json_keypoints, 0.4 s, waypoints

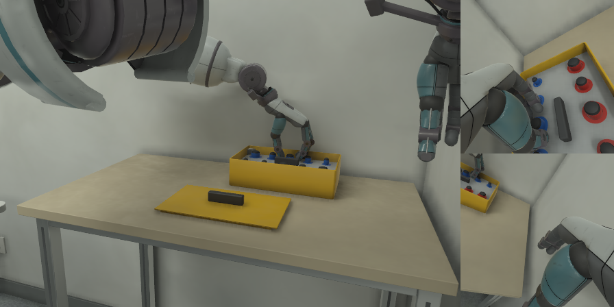R 444 -464 237, 0 0 -100, 100 0 0, 119, tips 21 -14 152, 30 130 154, 6 130 155. L 805 -54 78, 3 0 -100, -51 86 -1, 32, tips 21 -32 153, 30 -83 154, 6 -84 154. Base. Camera -178 -529 351, 79 56 -25, 58 -81 2
{"right": {"points": [443.8, -463.9, 356.9, 374.4, -463.8, 236.8, 513.4, -463.9, 236.9], "thumb": [21.3, -13.6, 151.9], "index": [29.9, 129.6, 153.6], "middle": [5.7, 130.3, 154.5]}, "left": {"points": [800.4, -54.4, 197.8, 791.4, -31.7, 77.5, 817.8, -76.1, 78.3], "thumb": [21.4, -31.7, 153.2], "index": [30.3, -83.3, 154.3], "middle": [5.6, -84.1, 154.1]}, "base": [0.0, 0.0, 0.000]}

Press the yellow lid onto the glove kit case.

{"left": {"points": [792.5, -53.7, 237.2, 782.8, -31.3, 116.9, 810.5, -74.7, 117.7], "thumb": [21.3, -32.1, 153.2], "index": [30.3, -83.1, 154.2], "middle": [5.6, -84.2, 154.0]}, "base": [-0.1, 0.0, 0.000]}
